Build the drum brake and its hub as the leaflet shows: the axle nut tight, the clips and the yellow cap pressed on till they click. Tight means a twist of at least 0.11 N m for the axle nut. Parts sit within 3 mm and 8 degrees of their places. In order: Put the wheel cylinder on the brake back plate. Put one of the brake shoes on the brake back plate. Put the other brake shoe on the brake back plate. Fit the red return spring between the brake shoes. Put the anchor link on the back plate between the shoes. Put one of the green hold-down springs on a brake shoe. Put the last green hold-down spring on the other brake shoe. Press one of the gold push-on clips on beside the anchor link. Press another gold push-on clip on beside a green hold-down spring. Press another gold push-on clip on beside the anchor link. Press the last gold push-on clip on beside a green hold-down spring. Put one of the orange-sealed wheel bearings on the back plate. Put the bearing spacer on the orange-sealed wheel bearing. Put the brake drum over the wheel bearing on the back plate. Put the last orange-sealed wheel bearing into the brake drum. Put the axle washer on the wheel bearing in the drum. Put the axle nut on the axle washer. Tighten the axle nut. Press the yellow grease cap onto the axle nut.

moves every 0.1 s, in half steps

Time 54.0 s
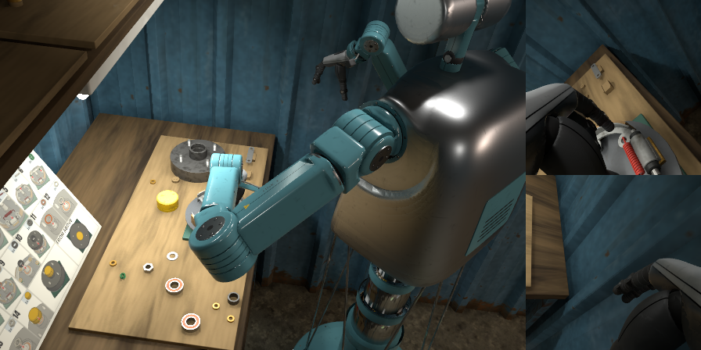C539 R563682576500600500434500575096t515488623i521606624m504606625e629686557 L500721487500600500491500400047t515496624i515410625m506457570e496659392

L500492500m500500504
hold
hold
L500482502t500495500i500505500m500500501
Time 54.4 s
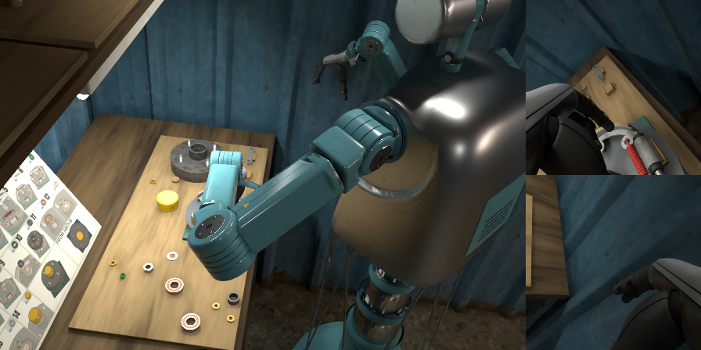C539 R563682576500600500434500575096t515488623i521606624m504606625e629686557 L500720487500600500491500400048t515496624i515410625m506457574e496659392

L501466506500496500500t500490500i500511500
L501466524500484500500t500488500i500512500
L503480548500470500500t500489500i500512500
L507500580498450500500t500490500i500511500
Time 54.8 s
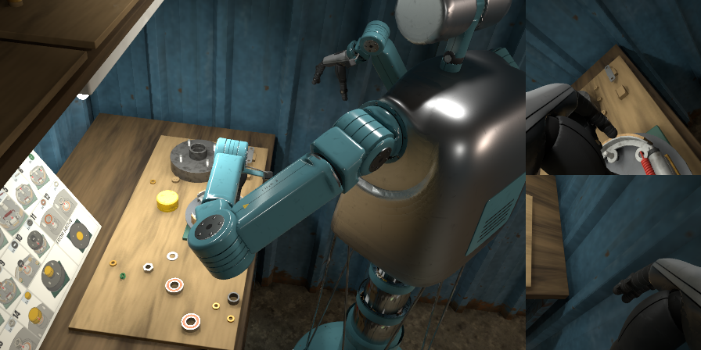C539 R563682576500600500434500575096t515488623i521606624m504606625e629686557 L500714492500600500502500400030t515484624i515423625m506457574e496663396

L510516604498434500500t500491500i500505500
L509520616498428502500t500498500i500504500
L511522617498426502500t500498500
L511522617498426502500t501498499i501505499
